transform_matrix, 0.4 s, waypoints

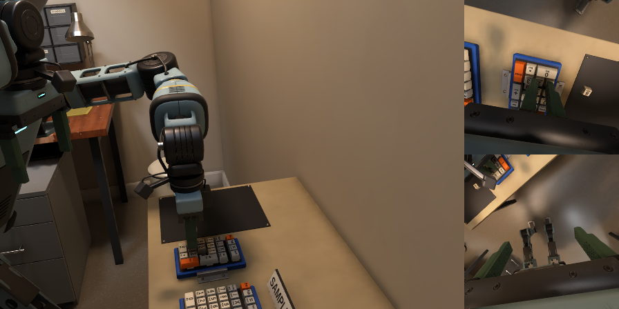R 352 -102 282, 0 0 -100, 0 -100 0, 110. L 536 34 47, -2 -2 -100, -38 93 -1, 15. Base. Camera 801 -652 546, -22 89 -40, 98 21 -6
right matrix: 1.000 0.000 0.000 0.352 0.000 -1.000 0.000 -0.102 0.000 0.000 -1.000 0.282; gripper: 0.110
left matrix: -0.925 -0.378 -0.024 0.536 -0.378 0.926 -0.019 0.034 0.029 -0.009 -1.000 0.047; gripper: 0.015
base: 0.000 0.000 0.000

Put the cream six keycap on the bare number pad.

right matrix: 1.000 0.000 0.000 0.351 0.000 -1.000 0.000 -0.101 0.000 0.000 -1.000 0.282
left matrix: -0.951 -0.297 -0.084 0.507 -0.295 0.955 -0.036 0.112 0.091 -0.010 -0.996 0.043; gripper: 0.023
